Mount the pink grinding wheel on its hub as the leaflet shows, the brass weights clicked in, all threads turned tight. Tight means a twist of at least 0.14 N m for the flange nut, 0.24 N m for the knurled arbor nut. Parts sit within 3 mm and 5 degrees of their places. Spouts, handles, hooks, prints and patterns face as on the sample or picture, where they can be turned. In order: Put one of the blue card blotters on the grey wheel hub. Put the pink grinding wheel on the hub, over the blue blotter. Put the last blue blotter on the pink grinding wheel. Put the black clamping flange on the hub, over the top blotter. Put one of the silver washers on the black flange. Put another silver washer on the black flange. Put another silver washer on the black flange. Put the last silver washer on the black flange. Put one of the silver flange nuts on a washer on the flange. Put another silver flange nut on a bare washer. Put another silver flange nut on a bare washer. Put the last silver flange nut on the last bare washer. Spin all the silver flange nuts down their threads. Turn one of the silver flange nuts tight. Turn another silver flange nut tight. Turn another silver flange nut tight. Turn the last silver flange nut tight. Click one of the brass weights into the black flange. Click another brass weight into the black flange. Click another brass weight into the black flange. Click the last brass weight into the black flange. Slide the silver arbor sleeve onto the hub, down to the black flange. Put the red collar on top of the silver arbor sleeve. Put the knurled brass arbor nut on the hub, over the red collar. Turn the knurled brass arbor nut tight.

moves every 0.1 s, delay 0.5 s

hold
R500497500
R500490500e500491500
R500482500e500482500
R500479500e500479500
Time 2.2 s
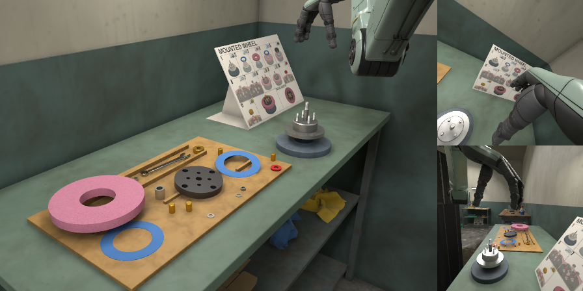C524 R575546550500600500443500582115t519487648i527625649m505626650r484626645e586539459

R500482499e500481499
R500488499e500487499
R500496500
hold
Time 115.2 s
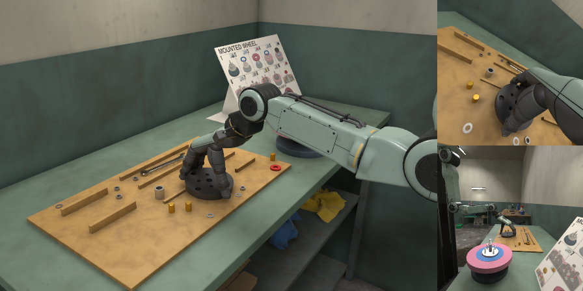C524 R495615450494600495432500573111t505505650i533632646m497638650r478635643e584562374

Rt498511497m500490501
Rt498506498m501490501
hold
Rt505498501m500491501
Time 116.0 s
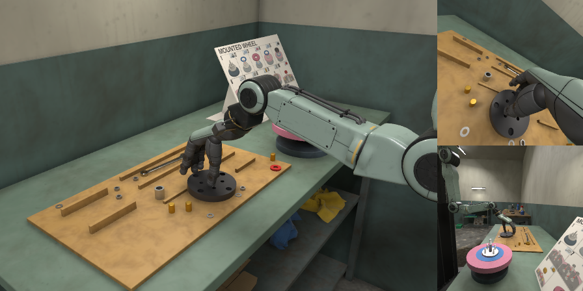C524 R494611450494600496432498573063t515543651i533626649m498624653r483620647e584562374

Rt500478500i497507497m499516497r500515496
Rt499474500i498507497m499516497r500515495
Rt497470498i500506497m499516495r500515494
Rt494471496i500506497m499512496r500512495
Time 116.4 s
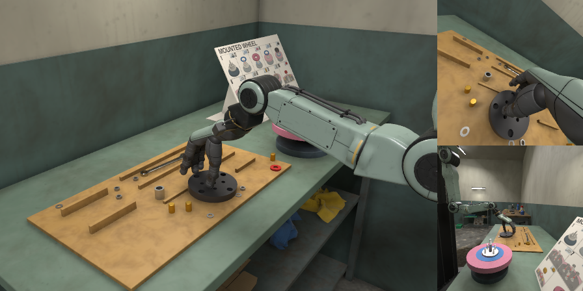C524 R494611450494600497432498573062t520542651i533626649m498621654r483620647e584562374

Rt493472494i500506497m500510497r500509496
Rt496488496i501506497m503508497r500506498
Rt499503499m505506497
Rt502511501i501506497m505504497
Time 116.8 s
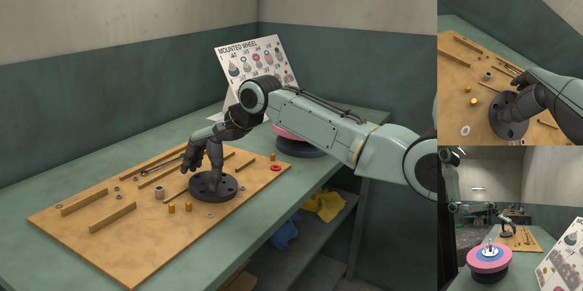C524 R494611450494600496432498573085t525527652i530629648m498632652r482631644e584562374

Rt501510502m504502498
Rt501504501i500506497
Rt500499500i500506497
Rt499495499i500506497
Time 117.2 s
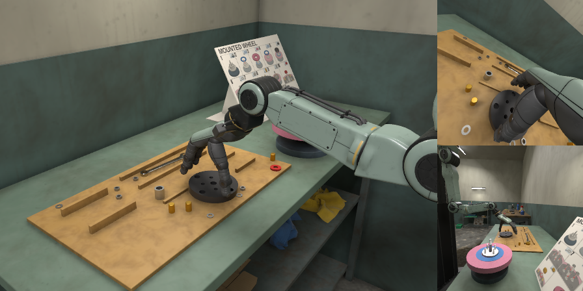C524 R494612450494600496432499573115t518492648i529631647m498648647r481644638e584562374

R501500500i500506497
R504499500500498500500i500506497
R509499500499495501500t500498500i501506497
R515500500498492501500t500498500i501506497
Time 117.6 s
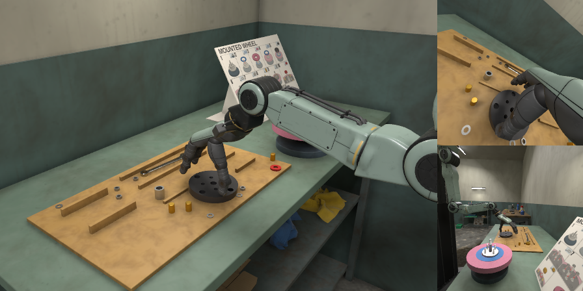C524 R494612450494600496432499573115t519501648i530633646m504652644r481647638e584562374

R518500500498490501500t500498500i501506497
R516499500498491501500t499497500i500506497
R511499500498493500500t499496500i500506496
R505499500i500506496
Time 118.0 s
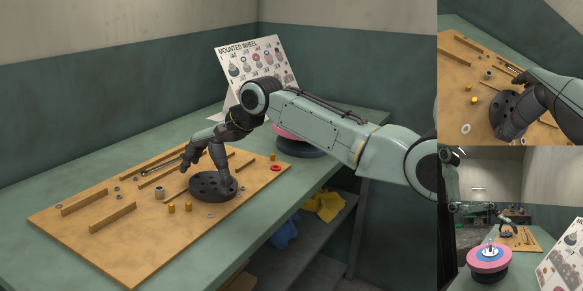C524 R495612450494600496432499573115t518497648i530636645m505653644r481647638e585562374

Rt500497500i501507495
R500500500500500500500i501509493
Ri501509493
Rt500501500
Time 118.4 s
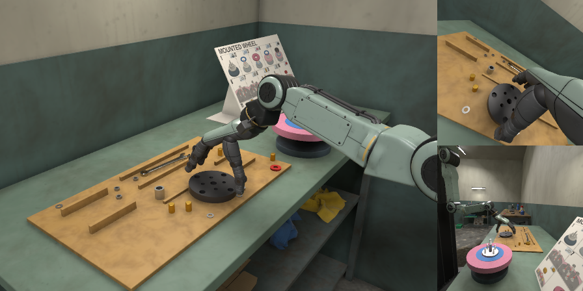C524 R502611450493599493422499563115t518494648i531643641m505653644r481647638e587562372

Rt500502500
Ri500501499
R498503501
R496508502
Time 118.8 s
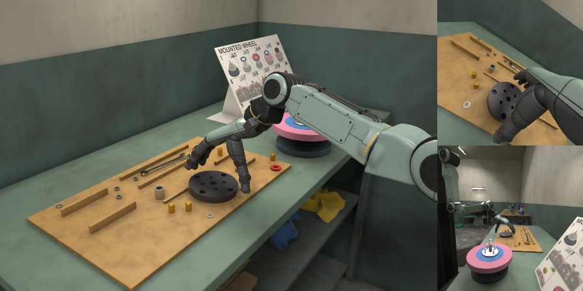C524 R503611449493599491420500560115t517490648i531652635m505653644r481647638e587562372

R493512504
R491513506
R490509507
R491504506
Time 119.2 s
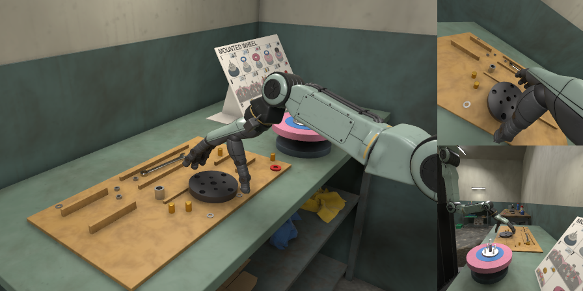C524 R503611449493599491420500560115t518491648i532658630m505653644r481647638e587562372

R492500506
R492499507t503498499
R491499508
R490500508t503502501
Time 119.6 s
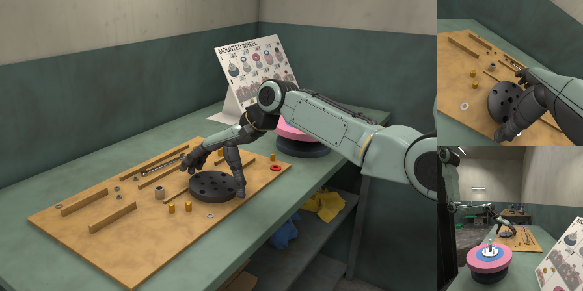C524 R501616451493599491420500560115t518491648i532658630m505653644r481647638e585562375

R490500507t501505502
R490499507
R490500507t502508503
R490499507t501509503
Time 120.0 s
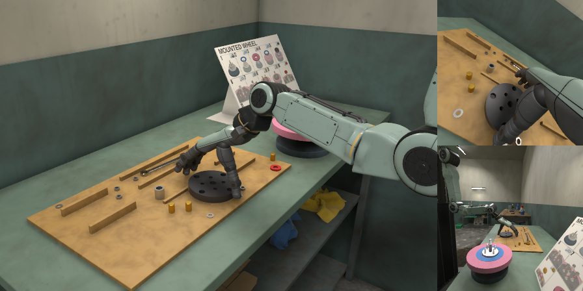C524 R498617453494599491420500560115t517486646i532658630m505653644r481647638e582562378

R490499507
R490500507
R491499507t499510504
R491499507t498510504
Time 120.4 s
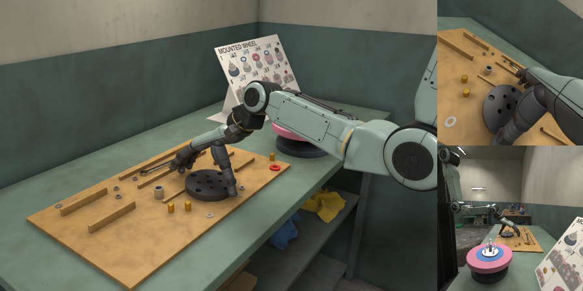C524 R494617456494599491420500560115t520478643i532658630m505653644r481647638e579561381

R493499506
Rt499510504
hold
hold
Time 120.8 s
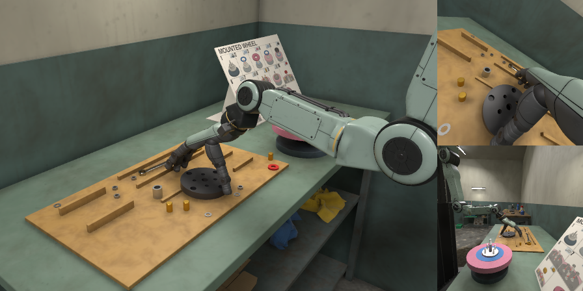C524 R491617458494599491420501560115t521477642i532658630m505653644r481647638e577560384

Rt500508503
hold
hold
R500500500
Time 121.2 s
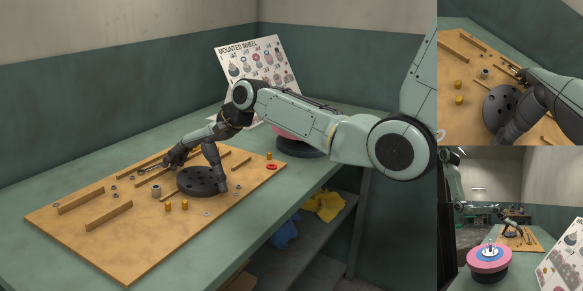C524 R488617460494599491420500560115t520478643i532658630m505653644r481647638e575560386

R501500499
R502501498
R502501498
Rt502502501
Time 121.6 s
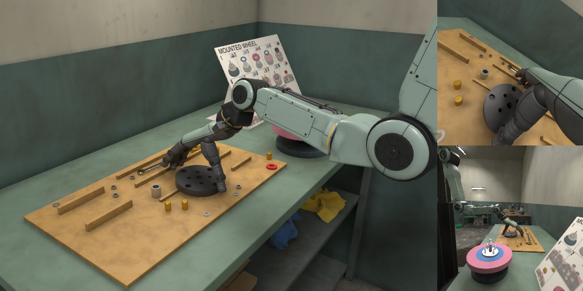C524 R488617460494599491420500560115t519481644i532658630m505653644r481647638e575560386

hold
Rt503500500
R500500500t504500500
hold
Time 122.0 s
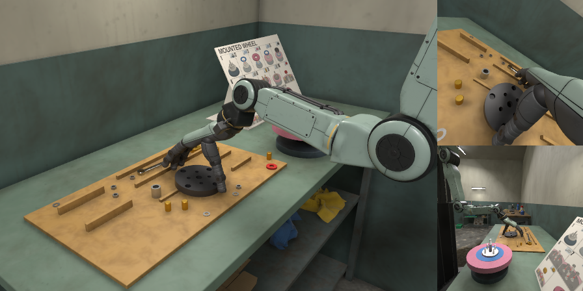C524 R489617460494599491420500560115t519483645i532658630m505653644r481647638e576560385

Rt503501501
Rt503501501
Rt504501500
Rt506500500
hold
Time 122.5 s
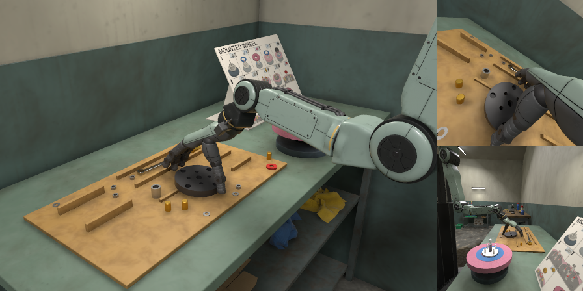C524 R489617460493599491420500560115t522485645i532658630m505653644r481647638e576560385

hold
R500500500499500498500t497501500
R500500501498500497500t492502500
R499500501497500497500t490502500
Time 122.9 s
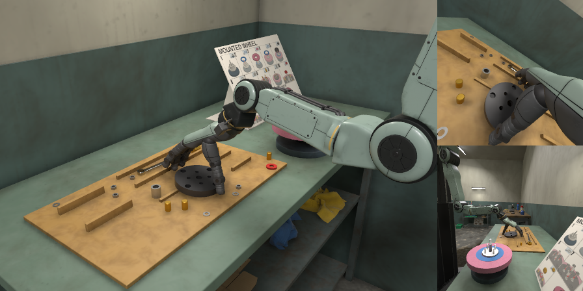C524 R489617460493599491420500560115t527484646i532658630m505653644r481647638e576560385

R499500501497500497500t496501500
Rt502501501
R500500500500500499500t503501501m501500500
Rt504501500
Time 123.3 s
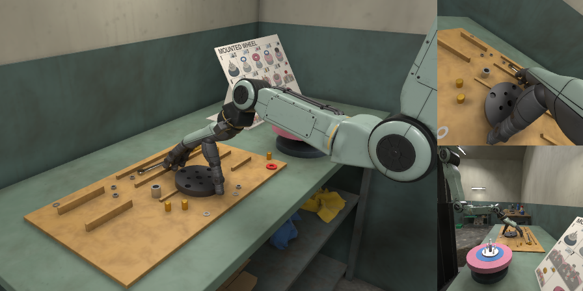C524 R489617460495599490420502560115t528484646i532658630m505653644r481647638e575560385

Rt506500500m501499501
Rt504500500
hold
Rt499501500m500499501
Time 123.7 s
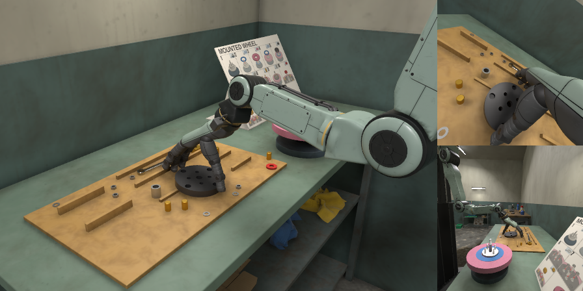C524 R489617460498599488420506560115t523485646i532658630m505653643r481647638e573559388

hold
R500501500t502500500m499498500
R500502500
hold
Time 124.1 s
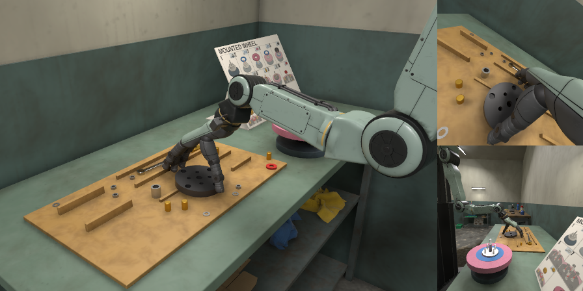C524 R489617460498599488420506560115t528485646i532658630m506653644r481647638e573559387

Rt504501500m499498500
Rt504501500m499498501
Rm499498502
R500501500499500499500t503500500m499498503
Rt498501501
R500502500498500498500t490501501m500498502
Rt487501500
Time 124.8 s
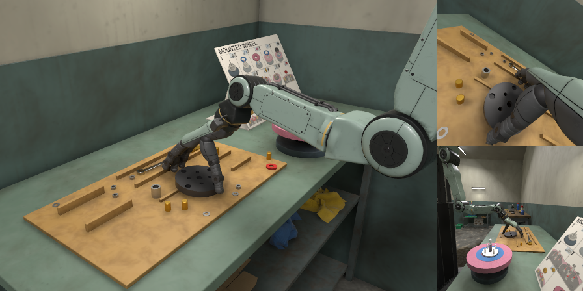C524 R489617460498599488420506560115t530484646i532658630m505653643r481647638e573560387

Rt489501500m501498501
Rt495502500m501497500
Rt504501501m501499499
R499503500t504501501m501499499
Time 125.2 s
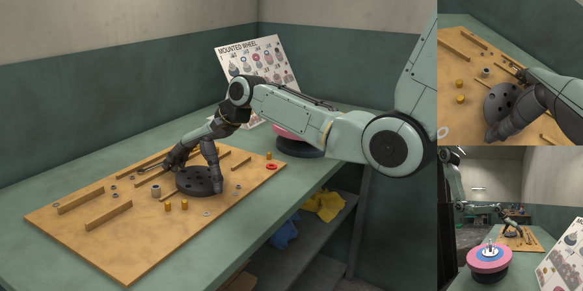C524 R489617460498599488420506560115t534484646i532658630m505653644r481647638e573559387

Rm501497500
R499502500499500499500t503497500m500496502
Rt504505502m500495503
Rt503504500m499494505
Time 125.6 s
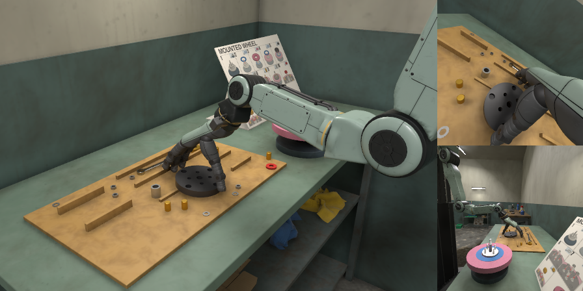C524 R489617460499599488420506560115t522484646i532658630m505654644r481647638e573559388

R500502499t493507501m498494505
Rt490506500
Rt494505501
Rt495504501
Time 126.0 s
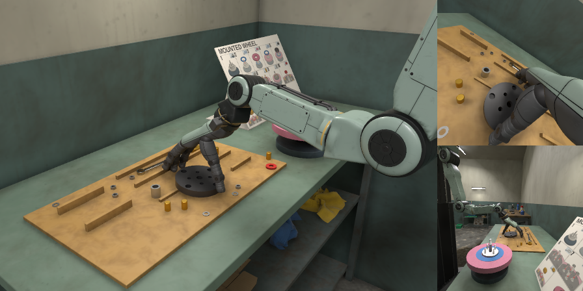C524 R489617460499599487420507560115t526483646i532658630m506654642r481647638e573559388

Rt493505501m500494502
Rt494504501m500496501
Rt495504501m501498500
Rt495504500m501498499
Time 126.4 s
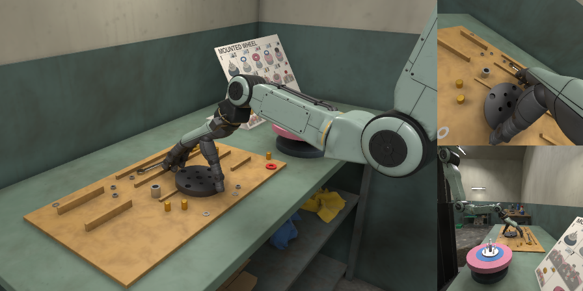C524 R489617460499599488420506560115t525485646i532658630m505653644r481647638e573559388

hold
Rm501498500
Rt503493499m501497502
Rt502493499m501496504
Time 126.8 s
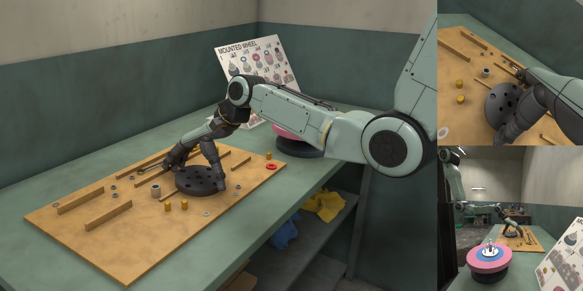C524 R489617460498599488420506560115t516487646i532658630m505653644r481647638e573559388

Rt504493500m500494505
Rt509496500m500494505
Rt507498500m499495504
Rt503499500m498496503
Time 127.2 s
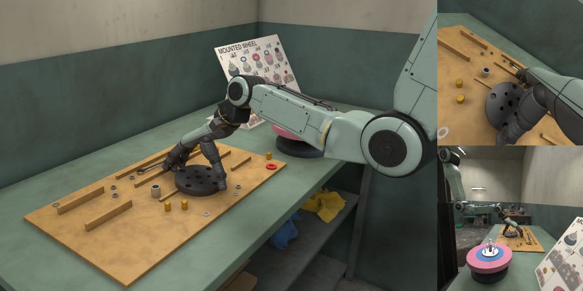C524 R489617460499599487421507560115t513488645i532658630m505653642r481647638e573559388

Rt499500500m498497501
Rm498499499
Rt499500500m498503497
Rm498503496
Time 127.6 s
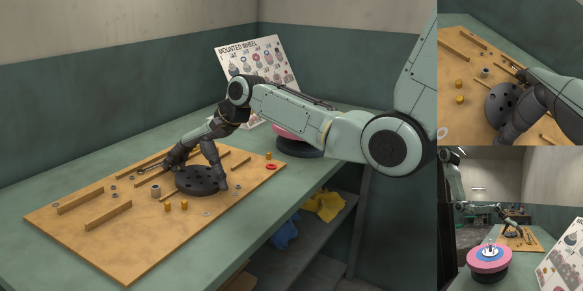C524 R489617460498599488421506560115t518480645i532658630m506652645r481647638e573559388

Rm499502497
Rm500499499
Rm501497502
Rt498513503m501499502
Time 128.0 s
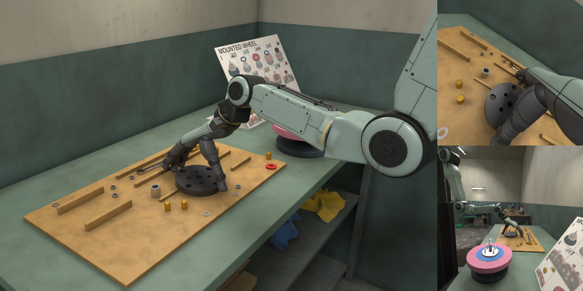C524 R489617460498599488420506560115t521479645i532658630m505652645r481647638e573559388

Rt497517504m501500502
Rt496529505
Rt498534506m501495503
Rt504530506m501491505
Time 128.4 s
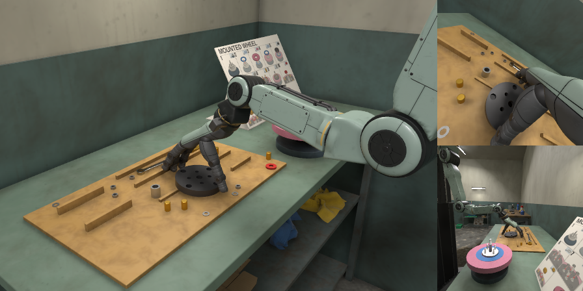C524 R489617460499599487420507560115t520480645i532658630m504655641r481647638e573559388

Rt502526505m500488507
Rt506520503m500488506
Rt509516502m499489505
Rt511515502m498491503
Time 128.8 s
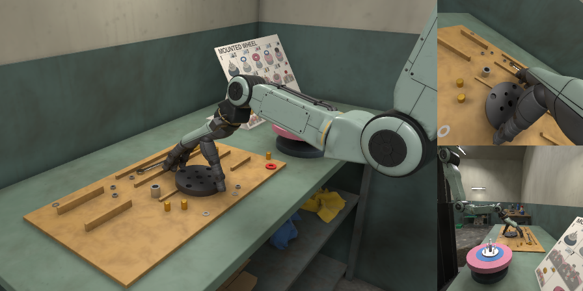C524 R489617459499599487421507560115t518490647i532658630m505657642r481647638e573559388

Rm497494502
Rt506512501m496496500
Rt500511501m496499499
Rt494511500m496501498
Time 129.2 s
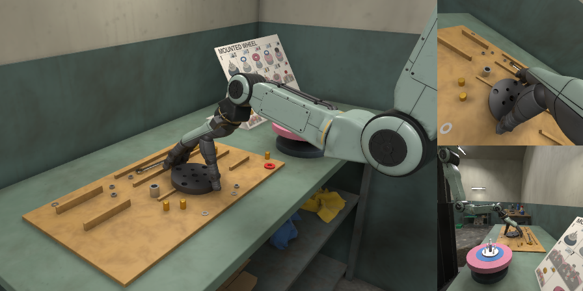C524 R490616459500599487420508560115t518504651i532658630m506653645r481647638e573559388

Rt489510500m497503499
Rt487509499m499503500
Rt489508499m502499502
Rt495506500m504497504
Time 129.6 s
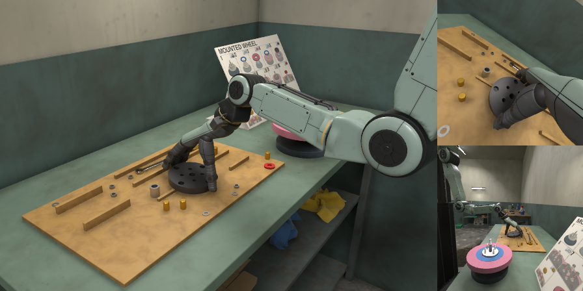C524 R489617460499599488420506560115t526509652i532658630m505650645r481647638e573559388

Rt502502501m502498502
Rt504499500m499500499
Rt503498500m498502498
Rt502496500i500501499m498502498r500501499
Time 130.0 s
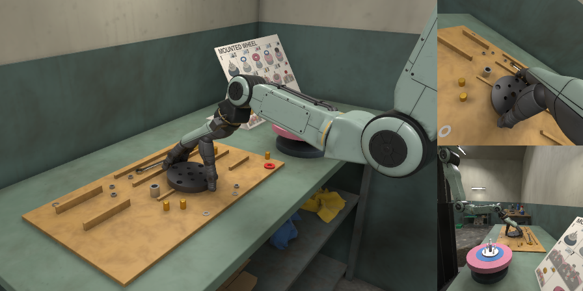C524 R489617459499599487420507560115t518515652i532658630m503654642r481647638e573559388

Rt502497499i500502498m499502498r500502499
Rt501496499i500502498r500502498
Rt501482495i498498500m500498498r501501498
Rt503470491i497498500m501491497r502499497
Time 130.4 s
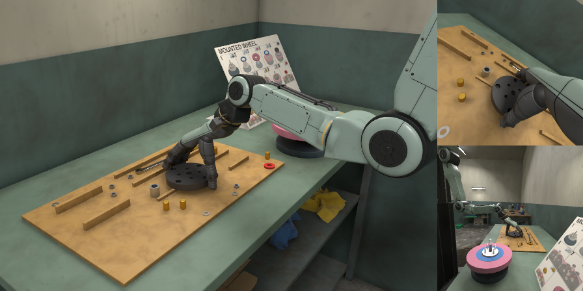C524 R489617460499599488421506560115t514517652i532658630m505654644r481647638e573559388

Rt502463487i497498499m502488496r502498497
Rt501468488i498501497m502497494r501505494
Rt501476487i498499497m502501491r501505493
Rt502483489m502502491r501503494
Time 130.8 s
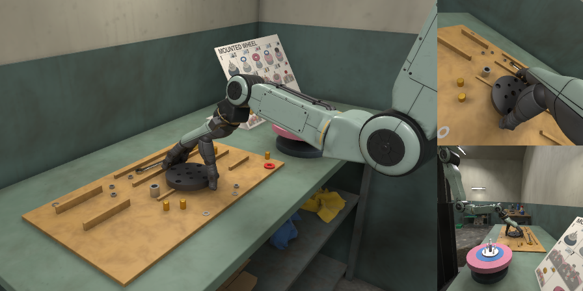C524 R489617460500599487420507560115t515514652i532659628m503656641r481649637e573559388

Rt503488490i499498499m501505487r500507492
Ri500499500m500506495r500505494
Rt501496496m499505500
Rm499501504
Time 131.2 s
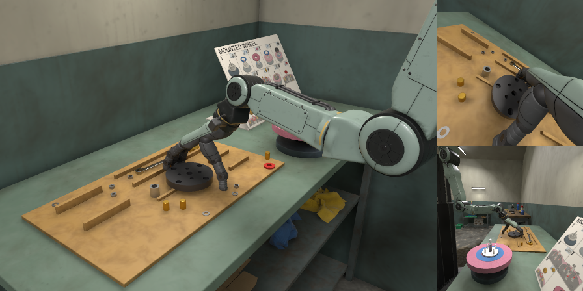C524 R489618460500599487420508560115t518476640i529657627m504649635r483648633e573559388

Rm499500503
hold
hold
hold
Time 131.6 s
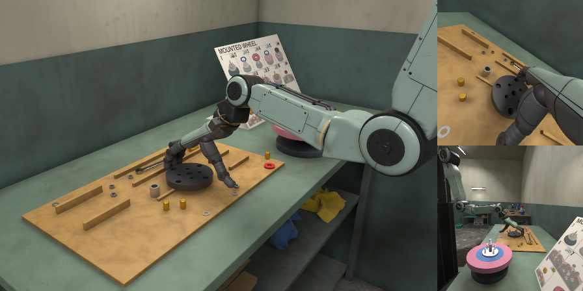C524 R489618460500599486420508560115t519459628i527656626m506653623r484655625e573559388

hold
hold
R498500499501501501500
R495499498502502502500
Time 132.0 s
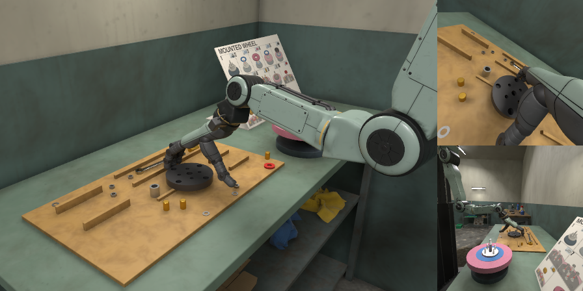C524 R489618460500599486420508560115t519456626i527655626m505656626r484657622e573559388

R492499497503502503500
R490498496503502504500
R492499497503501504500
R494500498502501503500
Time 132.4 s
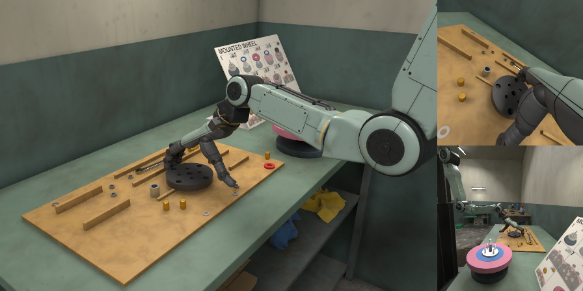C524 R489617460499599487421508560115t519456626i527655626m505656627r484657622e573559388

R496500498501501502500
hold
hold
hold
